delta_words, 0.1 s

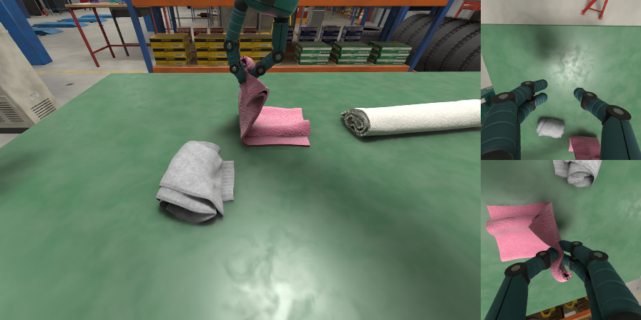R 10 108 343, -24 97 6, -97 -24 1, 0, tips 0 -13 145, 12 4 146, -12 2 147. L -328 58 218, 3 100 0, 3 0 100, 40, tips 0 29 145, 12 -28 146, -12 -29 146. Base. Head 0 43. Camera 1038, 0 68 73, 100 0 0

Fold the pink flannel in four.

R right 8 down 3 tipleft 2t500524487i500483491m500481490 L right 0 open 1t500501500i500500500m500500500 B500500500
